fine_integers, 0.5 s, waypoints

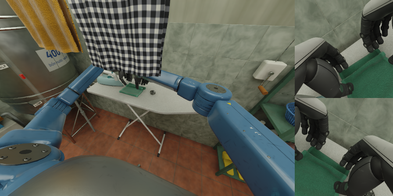R 815 391 955, 9 18 -98, 99 6 10, 48, tips 21 32 177, 30 101 178, 6 101 178, -17 102 172, -39 104 155. L 830 519 953, 6 -20 -98, -97 22 -10, 44, tips 21 -34 176, 30 -99 178, 5 -99 178, -18 -100 173, -39 -102 156. Camera 137 37 1460, 70 28 -66, 37 -93 0
81465,39068,95458,-20892,-22422,-2981,4789,2083,3187,17680,3005,10104,17828,552,10108,17811,-1742,10187,17250,-3896,10435,15482,83020,51885,95257,18990,-23895,2927,4371,2075,-3383,17647,3022,-9883,17797,541,-9886,17756,-1774,-9981,17264,-3907,-10215,15550

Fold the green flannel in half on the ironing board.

81410,39224,95460,-20863,-22414,-2944,4757,2100,3175,17678,3001,10113,17826,555,10117,17808,-1739,10195,17246,-3892,10457,15482,83090,51897,95274,18955,-23871,2940,4381,2086,-3402,17650,3019,-9807,17795,547,-9854,17753,-1771,-9990,17260,-3911,-10200,15551
